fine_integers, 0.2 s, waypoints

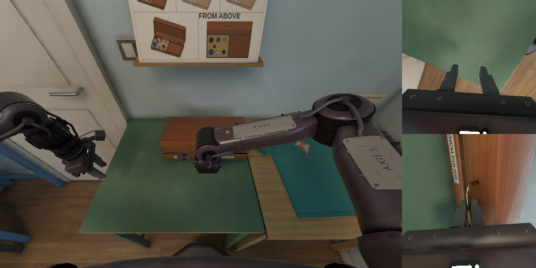R 508 -19 885, 66 0 -75, 75 1 66, 8. L 397 357 944, 5 -13 -99, -94 -35 0, 40. Base. Head 0 48. Camera 134 3 1431, 67 0 -75, 0 -100 0
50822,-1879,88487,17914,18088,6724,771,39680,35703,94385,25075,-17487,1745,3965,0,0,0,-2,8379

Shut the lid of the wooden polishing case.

50743,-1889,87861,18007,18113,6712,0,39693,35725,94370,25073,-17480,1748,3965,0,-9,-2,1,8375
